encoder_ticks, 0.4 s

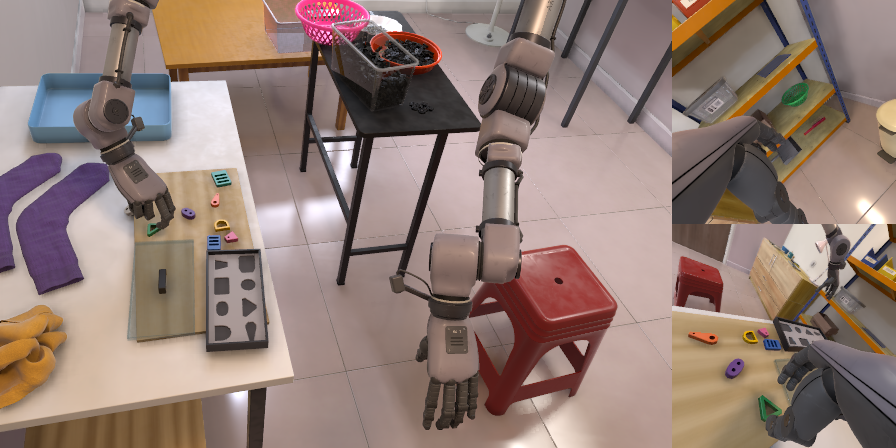R joints -35 56 81 112 -42 -96, 189 -514 55, -1 0 -100, 63 77 0, 41, tips 15 19 124, 23 75 125, 5 75 125, -11 40 66, -27 38 59. L joints 35 -17 39 154 40 -160, 622 -24 104, 0 0 -100, -100 0 0, 96, tips 15 12 123, 26 -105 124, 5 -106 125, -16 -106 122, -40 -102 103. Torso joints 650. Base. Camera 1082 -308 916, -71 14 -69, 8 99 12
1644,2681,2975,3324,1569,951,41,15,19,124,23,75,125,5,75,125,-11,40,66,-27,38,59,2444,1860,2491,3795,2499,231,96,15,12,123,26,-105,124,5,-106,125,-16,-106,122,-40,-102,103,650,0,0,2048

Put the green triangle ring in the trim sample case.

1672,2652,2929,3326,1558,930,41,15,19,124,23,75,125,5,75,125,-11,40,66,-27,38,59,2443,1860,2492,3794,2500,231,96,15,12,123,26,-105,124,5,-106,125,-16,-106,122,-40,-102,103,650,0,0,2048
